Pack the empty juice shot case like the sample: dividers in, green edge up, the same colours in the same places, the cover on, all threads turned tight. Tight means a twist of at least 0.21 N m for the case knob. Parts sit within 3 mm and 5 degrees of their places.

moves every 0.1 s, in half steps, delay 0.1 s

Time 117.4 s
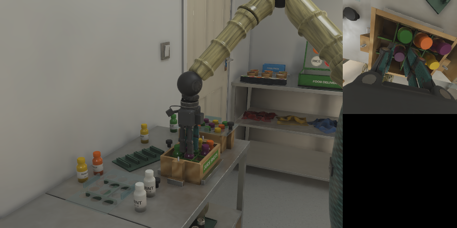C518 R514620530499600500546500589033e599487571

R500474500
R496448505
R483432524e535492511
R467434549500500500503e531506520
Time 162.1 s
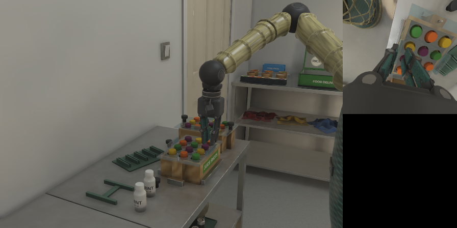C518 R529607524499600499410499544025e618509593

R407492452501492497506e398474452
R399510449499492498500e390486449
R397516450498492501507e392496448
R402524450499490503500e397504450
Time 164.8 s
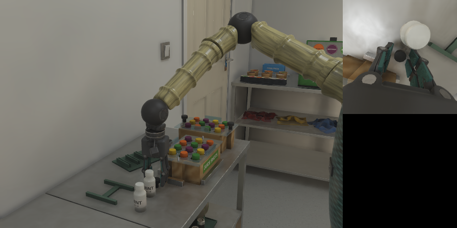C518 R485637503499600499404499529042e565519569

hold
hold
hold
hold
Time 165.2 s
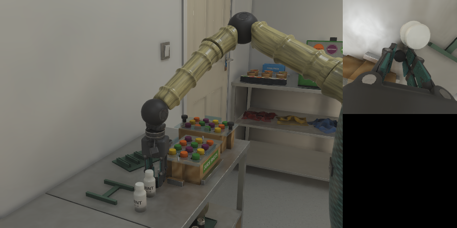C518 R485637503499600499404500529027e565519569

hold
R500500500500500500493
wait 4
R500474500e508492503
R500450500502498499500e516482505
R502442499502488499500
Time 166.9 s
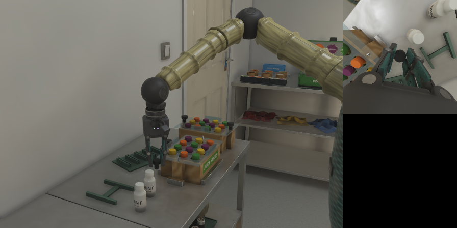C518 R486618503499600499402499479027e572515573

R505480502500462500500e511506512
R506480503500462500500e511508512
R508480503500462500500e511506512
R511480503500462500500e513504511
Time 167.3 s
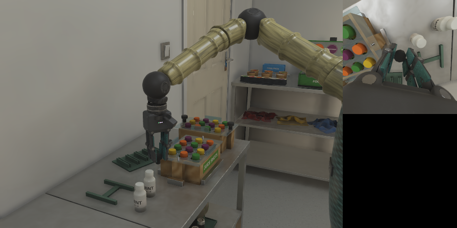C518 R487614504499600499413499451027e575516576

R511482503500462500500e513504511
R512484505500462500500e513504511
R514484506500462500500e515504512
R514486506500462500500e515504512
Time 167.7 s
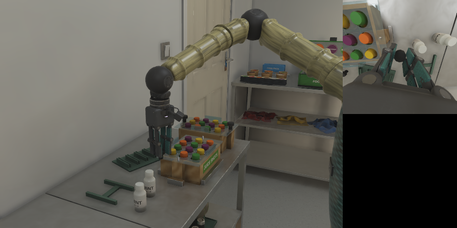C518 R490610505499600499430499428027e578517579

R514488506502464499500e514506513
R517488507502462499500
R517490507500462500500
R518490509500462500500
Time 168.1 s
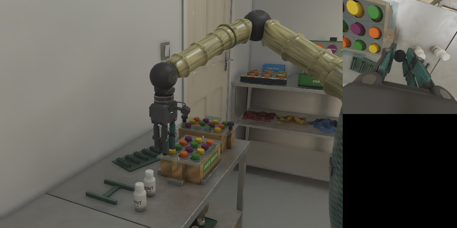C518 R494608507499600500453499412027e582518582

R520492508499462498500
R520494508499462498500e517512516
R518496509500462500500e518514518
R518498509500462500500e517512516
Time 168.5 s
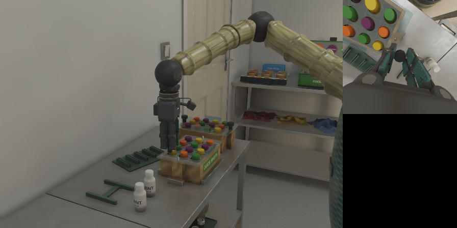C518 R498607509500600499481499402027e586520585

R520498508500462500500e516510514
R519500506500464500500e516510514
R519502506500464500500e515510512
R517508507500462500500e513514511
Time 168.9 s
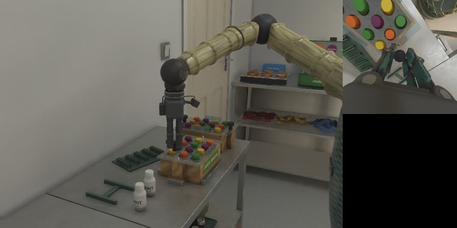C518 R502607510499600499509499400027e590522588

R513514507500462500500e508516511
R508516503500468500500e505514509
R503514501500476500500e499510503
R500512500500484500500e496510500
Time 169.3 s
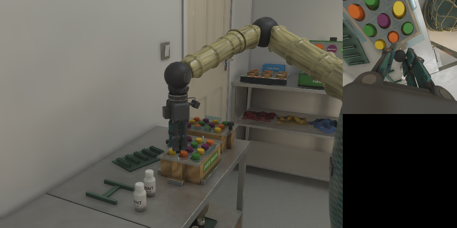C518 R504610511500600499533499406027e591525590

R499512498
R500508500500498500500
R502502499
hold
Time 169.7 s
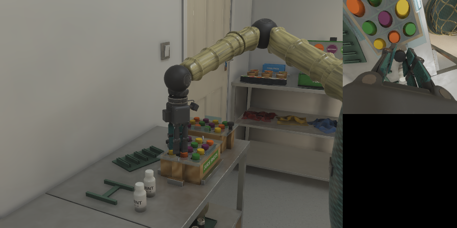C518 R504612511500600499536499407027e590526590

hold
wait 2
R500502500
R500506500
R500508500
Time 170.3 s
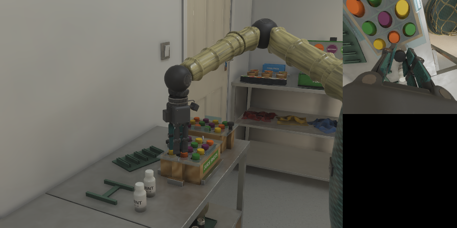C518 R504612511500600499536499407027e590526590

R502510499
R502510499
R500512500
R500512500
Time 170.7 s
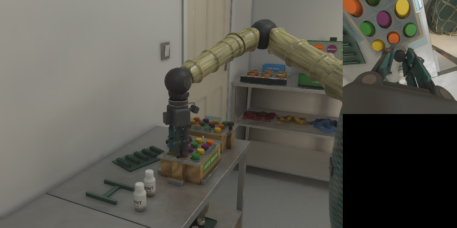C518 R504615512500600499536499407027e590527590

R500508500
R500500500
hold
hold
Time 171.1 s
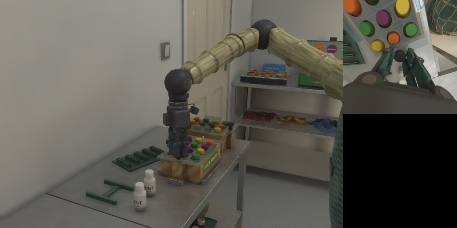C518 R504615511500600499536499407027e590527590

hold
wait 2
R500500500500542500500
R500500500500584500500e501480493
R500500500502602499500e498482492
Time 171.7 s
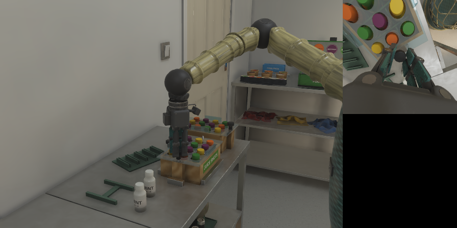C518 R504615511499600499507499400027e590525589

R500500500502606499500
R500500500500606500500e500478491
R500500500500606500504
R500500500500606500500e499478489
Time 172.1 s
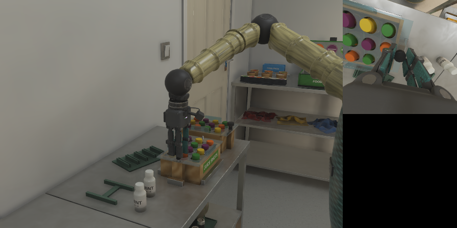C518 R504615511499600499434499425027e590520587

R500500500499606498500
R500500500499608498500e498476488
R500500500502606499500
R500500500502604499500e496474484
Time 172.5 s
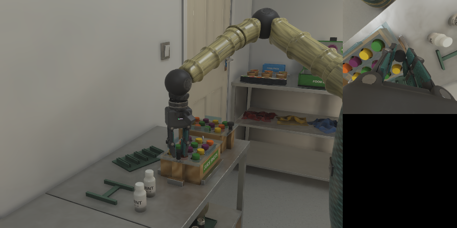C518 R504615511499600499400499495027e589514584

R500500500500606500500
R500500500499606498500e498470483
R500500500501606497500e497470481
R500500500501606497500
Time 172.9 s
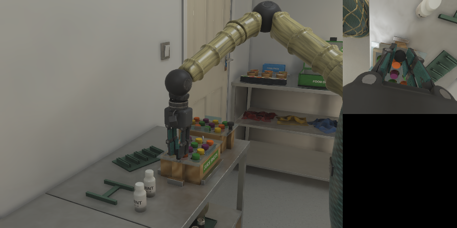C518 R504615511499600499427500568027e589508581

R500500500499606498500e497466477
R500500500500606500500e497466477
R501500502500606500500
R501500502499606498500e496462471
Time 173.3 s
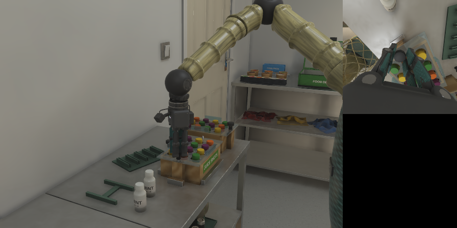C518 R504615511499600499497501600027e588500575

R500500500499608498500e497462468
R500500500500610500500e496458462
R501500502502612499500
R501500502502612499500e493450452
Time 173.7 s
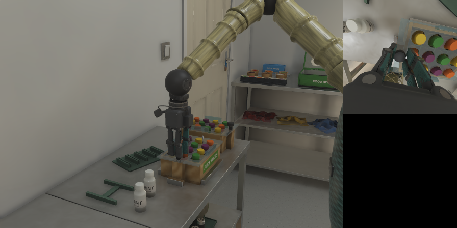C518 R504615511499600499571501570027e587491567

R501500502502612499500
R501500502499610498500e489448440
R503500501501610497500e489450436
R503500501502604499510
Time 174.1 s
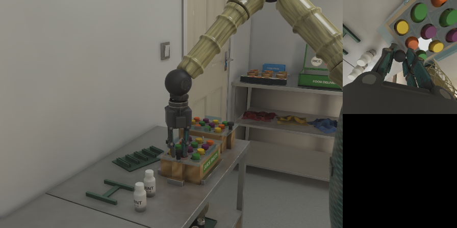C518 R504615511499600499600501494027e586480555

R501500502502564499500e492470455
R501498502502524499500
hold
R501500497502496499500
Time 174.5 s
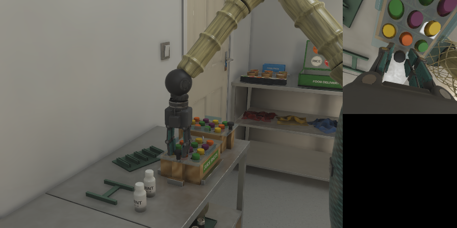C518 R504615512499600499594501465037e585476549

R500500496502482499500
R501502497500464500500
R501502502499432498500e507536553
R501500502500404500500
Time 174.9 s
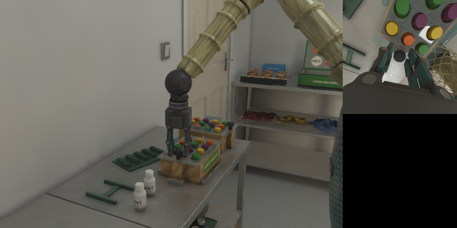C518 R504615511500600500600500493037e585480554

R498500501500394500500e511552564
R498500496500390500500
R499500498500390500500e507554557
R500500500500392500500
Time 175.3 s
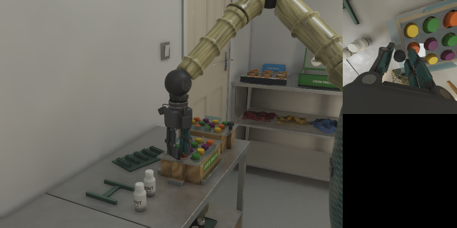C518 R504615511500600500573501568037e587491567

R500500500500392500500e506548546
R501500497500390500500
R502500499500390500500e505544536
R500500500500390500500
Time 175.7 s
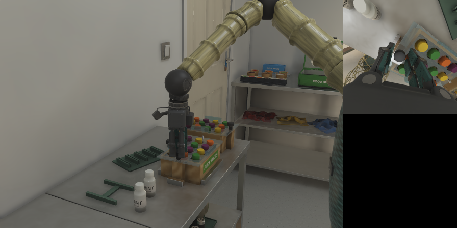C518 R504615511500600500501500600037e588500575

R500500500500392500500e504542529
R499500498500394500500
R499502498500396500500e503536523
R499500498500396500500
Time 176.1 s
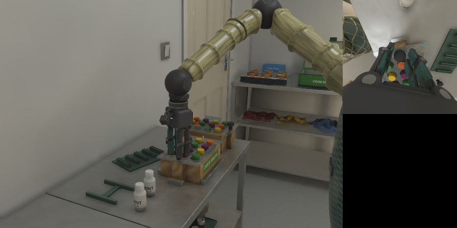C518 R504615512500600500436500577037e589506580

R502500499500396500500e501532520
R501498497500394500500
R500500500500394500500e502532517
R499500498500396500500
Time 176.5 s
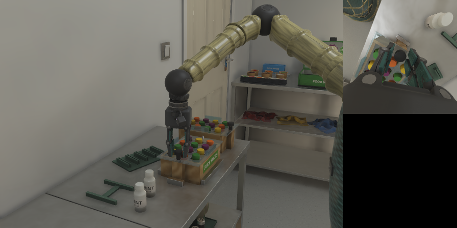C518 R504615512500600500400500509037e589513584

R500500500500396500500e501530515
R500500500500396500500
R500502500500396500500e500526513
R499500498500396500500
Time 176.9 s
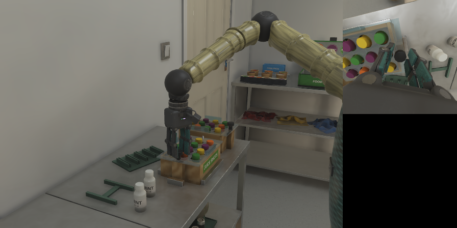C518 R504615512500600500423500436037e589519587

R501500497500396500500e501524511
R499498498500396500500
R500500500500396500500e500524509
R499500498498394501500
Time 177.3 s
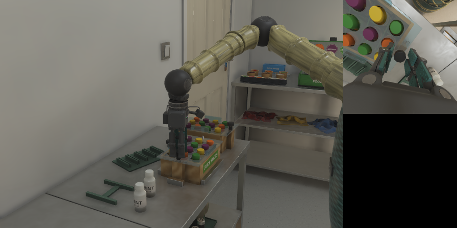C518 R504615512500600500490500400037e589524589

R502500499500408500500e502520508
R502498499500448500500
hold
hold
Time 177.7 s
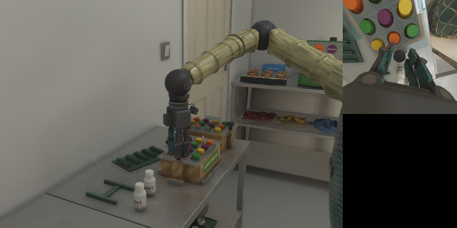C518 R504615512500600499542499409037e590528590

R500500500500500500484
hold
hold
R499500498
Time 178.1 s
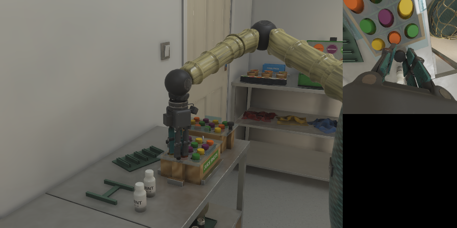C518 R504615512500600499542499409027e590528590

hold
R499500498500500500493
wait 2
R499500498500542500500
R499500498500586500500e499484494
R499500498500602500500
R499500498500604500500e498482492
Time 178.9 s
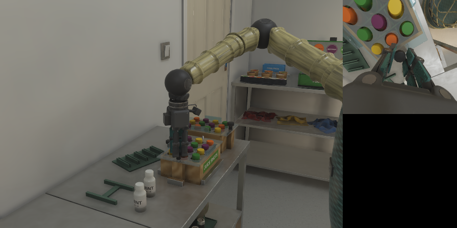C518 R504615512500600499503499400027e590525589

R500500500502606499500
R500500500500606500500e499480489
R500500500500606500500
R500500500500606500500e498478488
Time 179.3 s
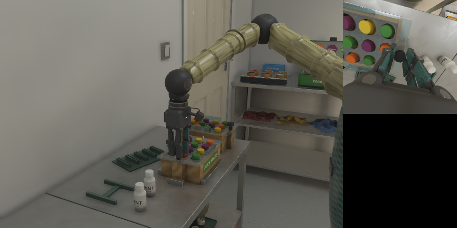C518 R504615511499600499431499428027e590520587

R500500500500606500500
R500500500499606498500e498476488
R500500500499606498500e497474486
R500500500502606499500e497474486
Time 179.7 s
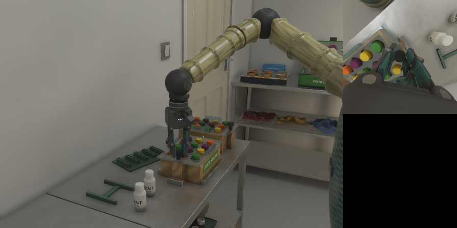C518 R504615511499600499400499499027e590514584

R500500500502606499500
R500500500501606497500e497468481
R500500500499606498500
R501500502499606498500e499468480
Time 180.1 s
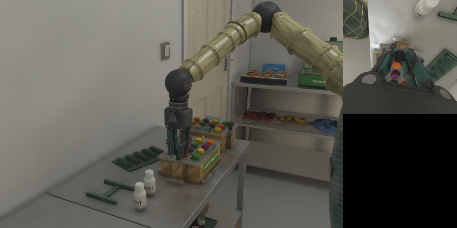C518 R504615511499600499423500564027e589509581

R503500501499606498500e498468479
R503500501501604497500e496466475
R502500499501606497500e494464471
R502500499500610500500
